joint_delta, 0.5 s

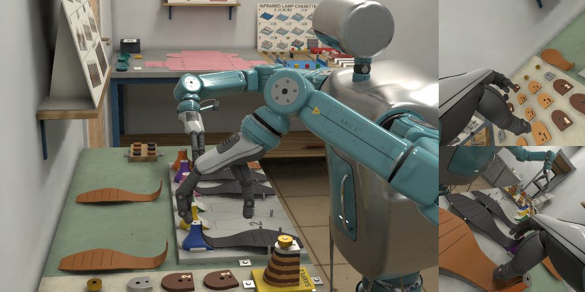R joints 88 72 -75 99 130 -70 -72, 478 -278 53, -1 20 -98, 0 98 20, 78, tips 15 0 124, 24 93 126, 6 93 125. L joints 124 82 -81 118 83 -84 37, 497 382 207, 0 0 -100, -100 -1 0, 80, tips 15 1 124, 24 -94 125, 6 -94 125. Torso joints 164. Base. Camera 597 1209 602, -12 -94 -32, -99 12 2

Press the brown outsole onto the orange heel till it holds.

R496493466487503525467500t500500500i500500500m500500500 L498496499498498501501501t500500500i500500500m500500500 B500500500
